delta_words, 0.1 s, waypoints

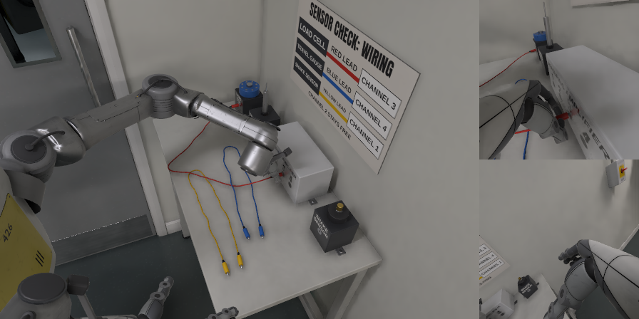R -69 565 238, 41 49 76, 87 5 -50, 104, tips 9 -10 133, 25 112 135, 7 113 135, -11 113 131. L 120 848 758, 47 88 0, 27 -14 -95, 0, tips 18 -40 121, 20 -62 123, 7 -49 68, -11 -46 60. Camera 894, 0 71 70, 100 0 0

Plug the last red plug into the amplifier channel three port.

R right 1 L right 10 away 3 tipaway 0 open 1t502480491i503520488m500501501r500501502
